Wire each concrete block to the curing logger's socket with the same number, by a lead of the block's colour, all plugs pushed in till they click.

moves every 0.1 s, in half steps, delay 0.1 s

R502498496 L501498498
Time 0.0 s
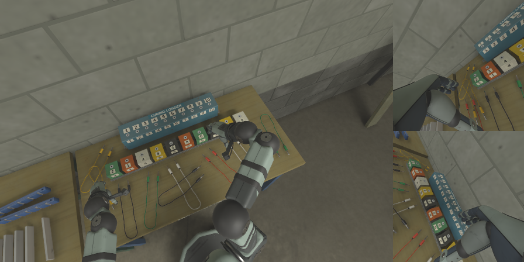C563 R511686335500600501432500573081t513490603i518589604m503590605r489590602e514641258 L400708288500600499568500427081t513510603i518411604m503411605r489410602e436645201

Lm500501500
Li498500500m500516499r500509501
L500500496i496500500m500537488r500536496
R499498497 Li496500500m501548468r502554473
Li497500500m502537463r502546457
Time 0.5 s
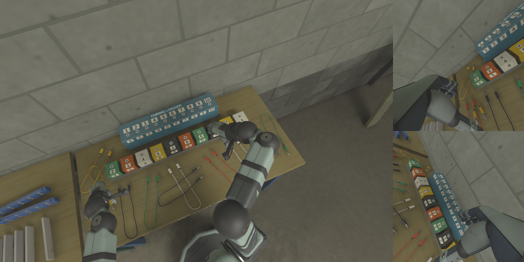C563 R511686335500600501432500573081t513490603i518589604m503590605r489590602e514641258 L400708288500600499568500427069t513510603i515411604m504446594r489444598e436645201

Lm502518471r502523461
Lm501505487
Lm500502494r500501493
Lm500500496r500500495
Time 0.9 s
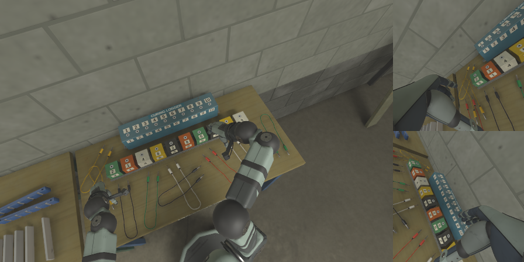C563 R511686335500600501432500573081t513490603i518589604m503590605r489590602e514641258 L400708288500600499568500427060t513511603i513411604m505464566r491467559e436645201

Rm500499500
Ri498500500m500484499r500491501
Ri496500500m500463488r500464495
Ri496500500m501452468r502446473
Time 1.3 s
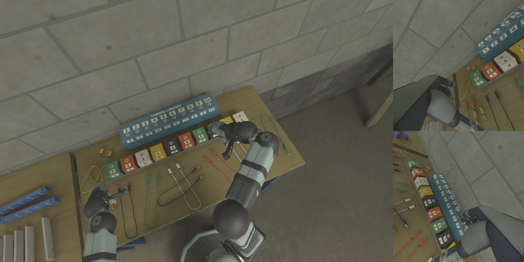C563 R511686335500600501432500573079t513490603i516589604m503573604r489578603e514641258 L400708288500600499568500427061t513511603i513411604m505463563r491467556e436645201

Ri497500500m502462463r502455456
Rm502482471r502478459
Rm501495487r501496477
Rm500498494
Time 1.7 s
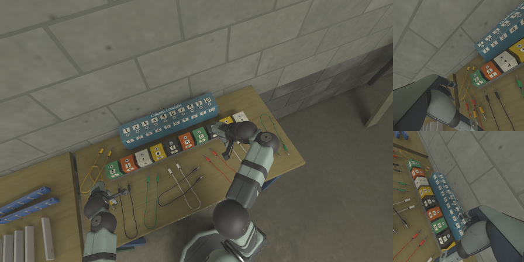C563 R511686335500600501432500573061t513489603i513589604m505537567r491534558e514641258 L400708288500600499568500427061t513511603i513411604m505463563r491467556e436645201

Rm500500496r500500497
Rt500503501i500497501 L501498498t500496501i500503501
Rt500507501i499493501 L501496498t500493501i500507501
R501496498t500510501i500490501e508498497 Lt500490501i500510501
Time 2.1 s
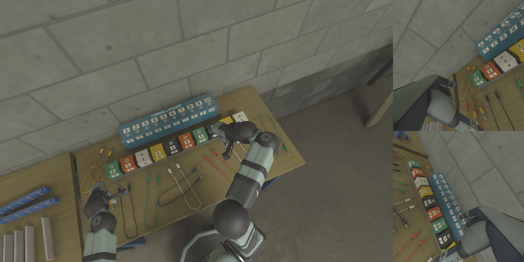C563 R511686335500600501432500573054t513494604i513584605m505537563r491534556e514641258 L400708288500600499568500427053t513506604i513416605m505463563r491467556e436645201

Rt500511500i500489500 Lt500489500i500511500
Rt500511500i500490500 Lt500489500i500510500
Rt500511500i500490500 Lt500489500i500510500
Rt500511500i500489500 Lt500489500i500511500
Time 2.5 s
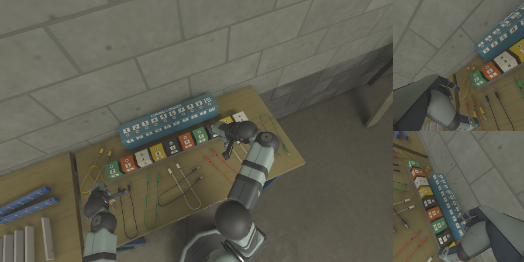C563 R511686335500600501432500573037t513505604i513573605m505537563r491534556e515640257 L400708288500600499568500427036t513494604i513427605m505463563r491467556e436645201

Rt500512500i500489500 Lt500488500i500511500
R500498496t500510500i500490500 L500498496t500489500i500511500
R500498494t500508500i500495500 L500498494t500499500i500502500
Rt500501500i500496500 Lt500494499i500507499m500500498r500499498
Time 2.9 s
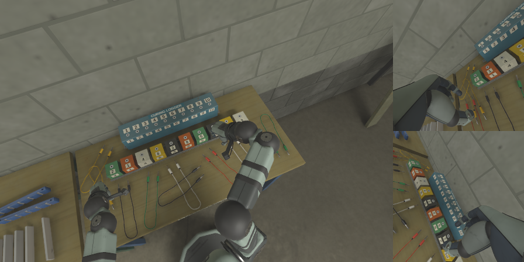C563 R511686335500600501432500573019t513517605i513561605m505537563r491534556e515640257 L400708288500600499568500427019t513483605i513439605m505463563r491467556e436645201

Rt500502500 Lt500501500i499501500m500500499r500499500
R502498496t500502499i500496499m500500499 Lt500497500i500502500m500501500
Rt501508498i501492498m500500498r500500498 Lt500497500i500502500m500500501
Rt500499500i500501500m499500500r501500500 Lt500499500i500501500 B501501499
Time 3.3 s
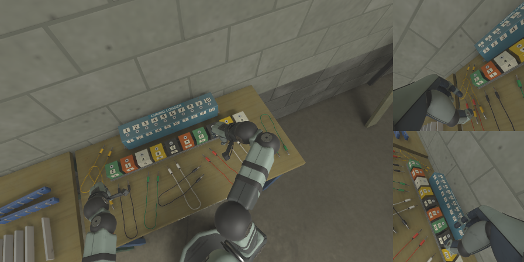C563 R511686335500600501432500573014t513520604i513557604m505537562r491534555e515640257 L400708288500600499568500427016t513481604i513441605m505464562r491466555e436645201

Rt500504500i500497500m500500499r500500499 Lt500498500i500502500 B505505490
Rt499498501i499504501m500500501r500500501 Lt500492499i500508499m500500498r500500498 B512513474
Rt500503500i500497500 Lt499500500i500499500m499500500r500501500 B521521456
Rt499498501i499503501 Lt500501500m500500501 B528528444
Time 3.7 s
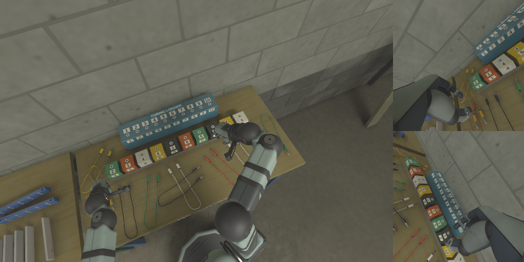C563 R515686334500600501437499578013t513522604i513557605m505536562r492534555e513640256 L401707295499600499563500422009t513476604i513446605m505464561r491466555e430645206

Rt500498500 Lm500500501 B533532435
B535533432
B533531434
B529527442
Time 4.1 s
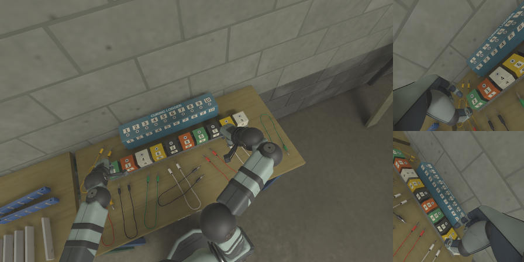C563 R520686332501600500453500588015t513520604i512559606m505536562r492534555e504640256 L400708316500600499547499412015t513480604i513441605m505463562r491467555e414645223

B522521454
B515514470
B506506488
R504498495
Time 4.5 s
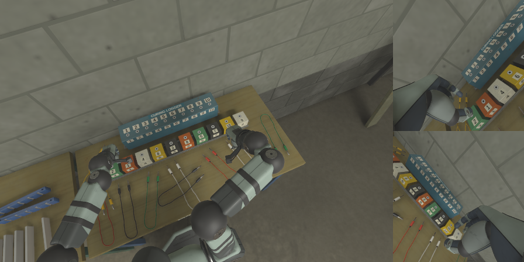C563 R524686331500600500462500593016t513520604i512559606m505536562r492534555e501640257 L403708327500600499538499408015t513480604i513441605m505464562r491467555e407645232

hold
hold
hold
hold
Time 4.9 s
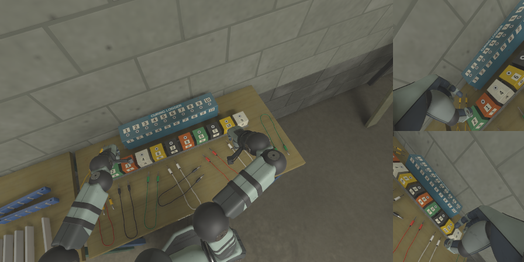C563 R524686331500600501462500592016t513520604i512559606m505536562r492534555e501640257 L404708326500600499538500408015t513480604i513441605m505464562r491467555e407645232

hold
hold
hold
hold
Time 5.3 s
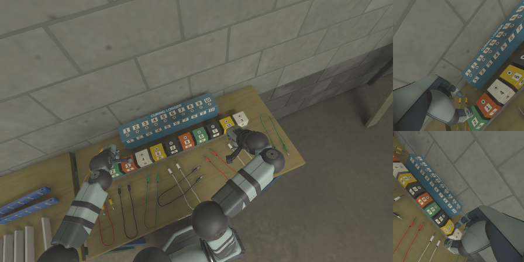C563 R524686331500600501462500593016t513520604i512559606m505536562r492534555e501640257 L404708326500600499538500408015t513480604i513441605m505464562r491467555e407645232

hold
R499494497 L499494497
R499482497e499484502 L499482497e500484504
R499464497e499466502 L499464497e500466504
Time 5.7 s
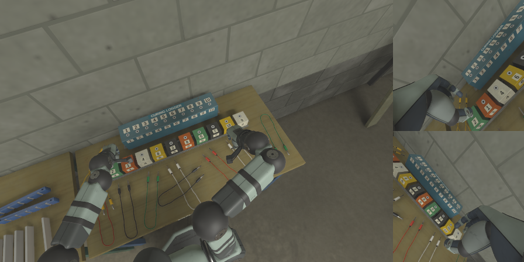C563 R524684331500600500462500593016t513520604i512559606m505536562r492534555e501639257 L403706326500600499538500408015t513480604i513441605m505464562r491467555e407644232

R500450496e501456503 L500452496e501456503
R500448496e504456502 L500448496e501458503
R499450497e504458502 L499450497e501458503
R498462499e498460504 L499462497e498460504
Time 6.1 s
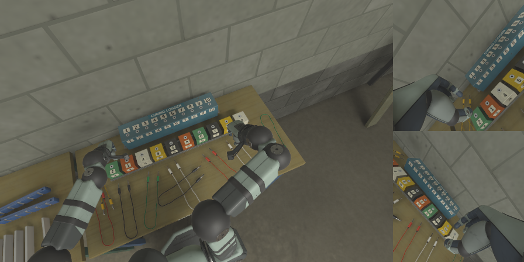C563 R524674331500600500462500593016t513520604i512559606m505536562r492534555e502630256 L403696326500600500538500408015t513480604i513441605m505464562r491467555e408635232

R499478497e493468506 L499478497e498468506
R499492497
hold
hold
